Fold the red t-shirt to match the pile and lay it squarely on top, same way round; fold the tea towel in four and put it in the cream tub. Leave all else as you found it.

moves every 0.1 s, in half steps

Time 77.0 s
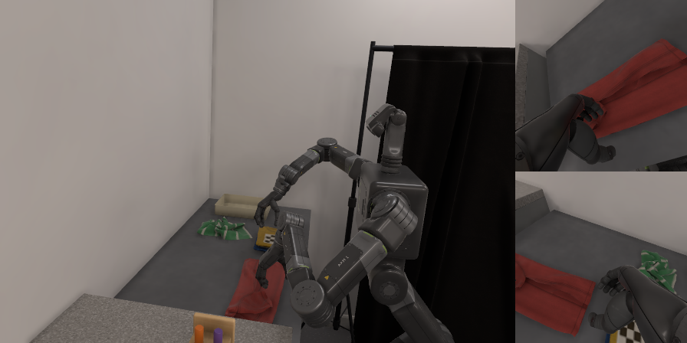C515 R520649596515588454405526519047t515516624i521578625m504578625r487578622l473580609e587581671 L526672531534594499594466498062t515492624i521415625m504415625r487414622l472412609e545644457

R523488430441530470500
R520478431436534465500
R514470434432536462500
R507462442429542458500
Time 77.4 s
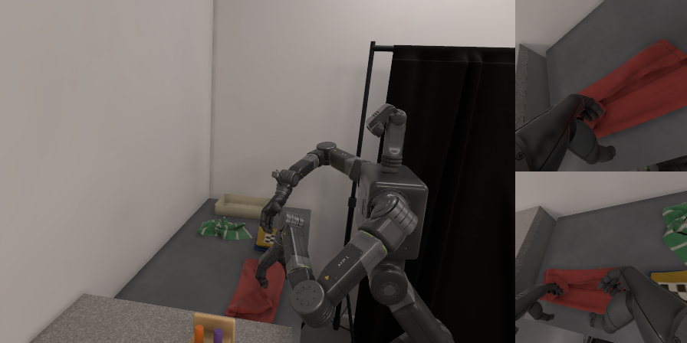C515 R524645582518560422419554522047t515516624i521578625m504578625r487578622l473580609e587587672 L526672531534594499594466498062t515492624i521415625m504415625r487414622l472412609e545644457

R499454449428546455500
R490448457425550449500
R478446472424552445500
R469448488422554442500
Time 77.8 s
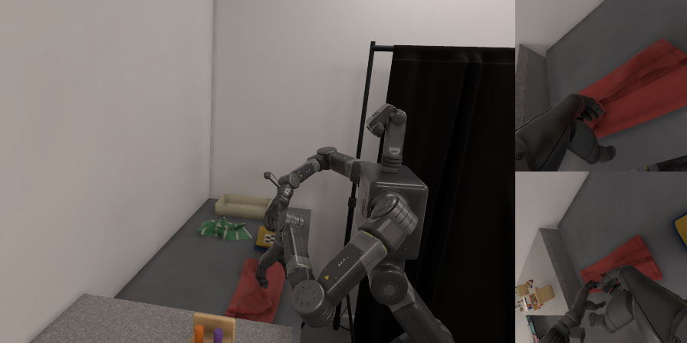C515 R522632571494502400455589504047t515516624i521578625m504578625r487578622l473580609e589593673 L526672531534594499594466498062t515492624i521415625m504415625r487414622l472412609e545644457

R458450504421556440500
R451458519421558438500
R445466533423558437500
R443478543425556437500
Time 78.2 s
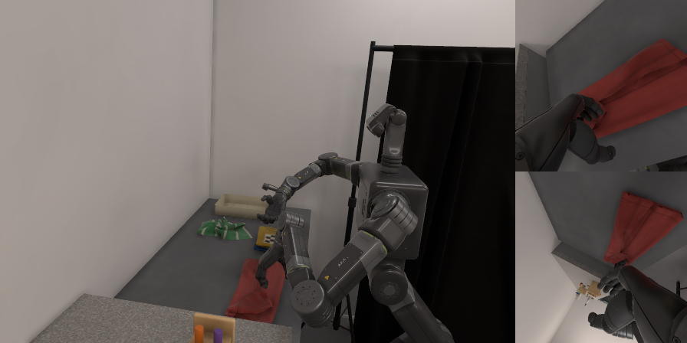C515 R509622575447464423491592463047t515516624i521578625m504578625r487578622l473580609e592599674 L526672531534594499594466498062t515492624i521415625m504415625r487414622l472412609e545644457

R441488554427556438500
R444498559430556440500
R450508560434554443500e506522499
R458516557441552444500e502520498
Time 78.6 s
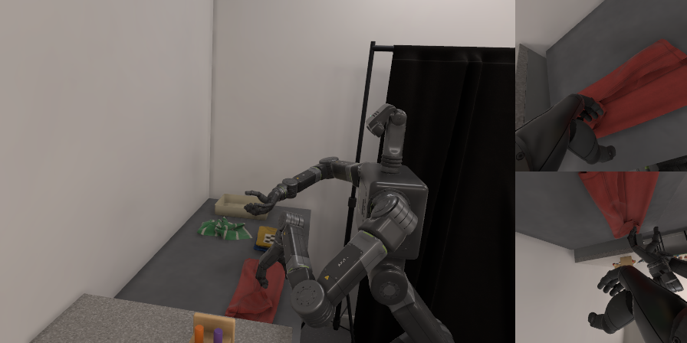C515 R496621589409470471504563423047t515516624i521578625m504578625r487578622l473580609e594604674 L526672531534594499594466498062t515492624i521415625m504415625r487414622l472412609e545644457

R465528553445550445500
R476536547449546447500e495518495
R487542539453544446500e493518493
R497548529459540443500e491516494
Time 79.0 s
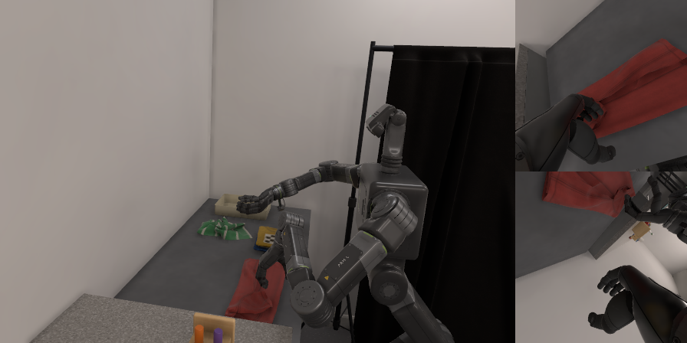C515 R489630601401507510493531405047t515516624i521578625m504578625r487578622l473580609e593608673 L526672531534594499594466498062t515492624i521415625m504415625r487414622l472412609e545644457

R510550519463534444500e491514494
R522554510465532444500e493514495
R533554502467528443500e495516495
R541550492469522445500e493514493
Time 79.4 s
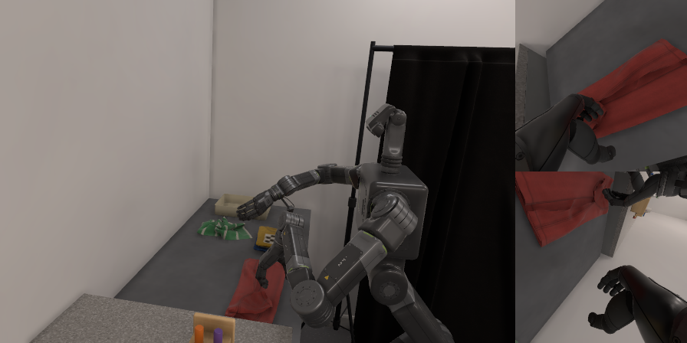C515 R493642604414544524481515403047t515516624i521578625m504578625r487578622l473580609e592611671 L526672531534594499594466498062t515492624i521415625m504415625r487414622l472412609e545644457

R550546484471518444500e493512493
R555538479475514446500e495514495
R559530477478510447500e495512495
R560524474478508449500e495512495
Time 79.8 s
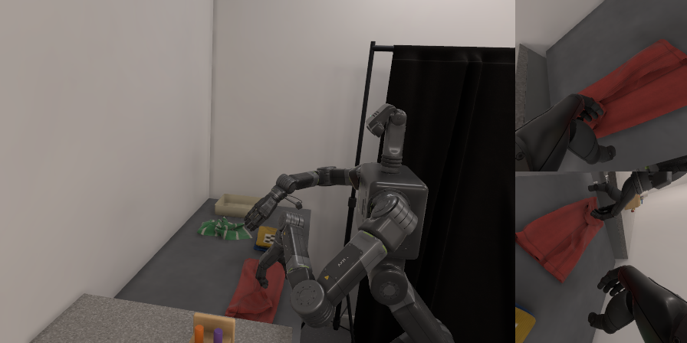C515 R506653601445581520473505404047t515516624i521578625m504578625r487578622l473580609e591614670 L526672531534594499594466498062t515492624i521415625m504415625r487414622l472412609e545644457

R560516472481504453500e495510495
R560512472484502456500e495510495
R556504473485500462500e495508495
R552500476485500466500e497510496
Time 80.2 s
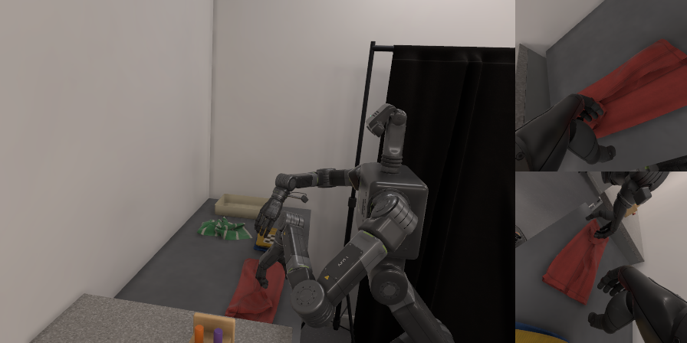C515 R519657595474596510472502404047t515516624i521578625m504578625r487578622l473580609e590616669 L526672531534594499594466498062t515492624i521415625m504415625r487414622l472412609e545644457

R547496479488498470500e497508496
R541494482491496473500e495506497
R534494483492496477500e498504498
R528494487493498483500e497506496
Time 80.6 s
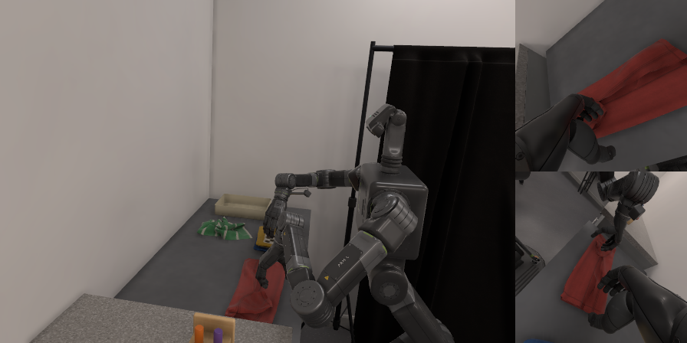C515 R529656592493600502474501403047t515516624i521578625m504578625r487578622l473580609e589617669 L526672531534594499594466498062t515492624i521415625m504415625r487414622l472412609e545644457

R521494492495498487500
R513496495
R506496497499500496500
hold
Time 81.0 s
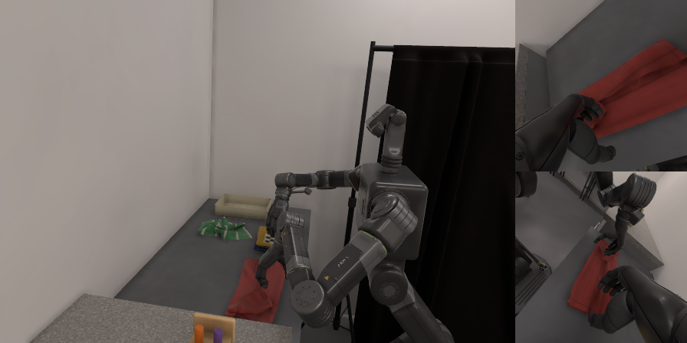C515 R532655590500600500475500403047t515516624i521578625m504578625r487578622l473580609e589618669 L526672531534594499594466498062t515492624i521415625m504415625r487414622l472412609e545644457

hold
hold
Rt500498500i500502500m500502500r500502500l500502500 L498494500500506502500t500494500i500505500m500505500r500505500l500505500e495490495
R502500498 L492488501502512502500e488478490
